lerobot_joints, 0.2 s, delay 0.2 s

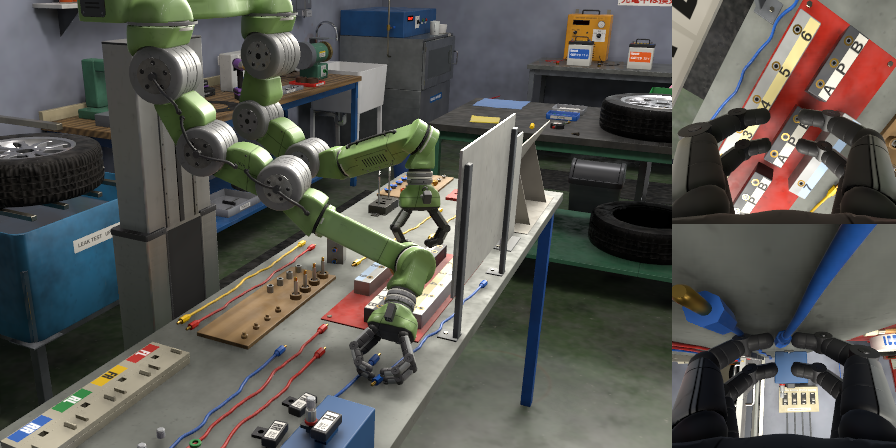R joints -14 28 28 10 -20 -101 55, 583 -269 13, 5 -79 -62, 100 7 -2, 16, tips 18 -17 131, 18 15 131, -18 15 131, -18 -15 131. L joints -1 -15 60 67 61 -131 83, 514 136 120, 13 -22 -97, -86 -51 0, 27, tips 18 21 131, 18 -22 131, -18 -22 131, -18 22 131. Torso joints 812. Base. Camera 1018 -1312 720, -42 84 -34, 89 45 1
{"right_j1.pos": -14.4, "right_j2.pos": 28.2, "right_j3.pos": 28.2, "right_j4.pos": 10.2, "right_j5.pos": -19.7, "right_j6.pos": -101.1, "right_j7.pos": 55.2, "right_grip.pos": 13, "right_thumb_x.pos": 18.3, "right_thumb_y.pos": -17.4, "right_thumb_z.pos": 131.2, "right_index_x.pos": 18.4, "right_index_y.pos": 15.1, "right_index_z.pos": 130.8, "right_middle_x.pos": -18.4, "right_middle_y.pos": 15.0, "right_middle_z.pos": 130.7, "right_ring_x.pos": -18.4, "right_ring_y.pos": -15.0, "right_ring_z.pos": 130.7, "left_j1.pos": -0.9, "left_j2.pos": -14.6, "left_j3.pos": 60.5, "left_j4.pos": 66.5, "left_j5.pos": 60.9, "left_j6.pos": -131.3, "left_j7.pos": 83.3, "left_grip.pos": 21, "left_thumb_x.pos": 18.4, "left_thumb_y.pos": 21.2, "left_thumb_z.pos": 130.9, "left_index_x.pos": 18.4, "left_index_y.pos": -21.6, "left_index_z.pos": 130.6, "left_middle_x.pos": -18.4, "left_middle_y.pos": -21.6, "left_middle_z.pos": 130.6, "left_ring_x.pos": -18.4, "left_ring_y.pos": 21.6, "left_ring_z.pos": 130.6, "t1.pos": 812.4, "forward.pos": 0.0, "left.pos": 0.0, "turn_left.pos": 0.0}

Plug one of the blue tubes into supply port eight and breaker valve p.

{"right_j1.pos": -14.4, "right_j2.pos": 28.3, "right_j3.pos": 28.0, "right_j4.pos": 10.3, "right_j5.pos": -20.0, "right_j6.pos": -100.8, "right_j7.pos": 55.4, "right_grip.pos": 8, "right_thumb_x.pos": 18.3, "right_thumb_y.pos": -16.5, "right_thumb_z.pos": 130.4, "right_index_x.pos": 18.4, "right_index_y.pos": 12.8, "right_index_z.pos": 130.0, "right_middle_x.pos": -18.4, "right_middle_y.pos": 7.1, "right_middle_z.pos": 130.8, "right_ring_x.pos": -18.4, "right_ring_y.pos": -7.1, "right_ring_z.pos": 130.7, "left_j1.pos": -0.9, "left_j2.pos": -14.5, "left_j3.pos": 60.5, "left_j4.pos": 66.5, "left_j5.pos": 60.8, "left_j6.pos": -131.3, "left_j7.pos": 83.3, "left_grip.pos": 21, "left_thumb_x.pos": 18.4, "left_thumb_y.pos": 21.1, "left_thumb_z.pos": 130.2, "left_index_x.pos": 18.4, "left_index_y.pos": -21.8, "left_index_z.pos": 130.7, "left_middle_x.pos": -18.4, "left_middle_y.pos": -21.8, "left_middle_z.pos": 130.7, "left_ring_x.pos": -18.4, "left_ring_y.pos": 21.8, "left_ring_z.pos": 130.7, "t1.pos": 812.2, "forward.pos": -0.1, "left.pos": 0.0, "turn_left.pos": 0.0}
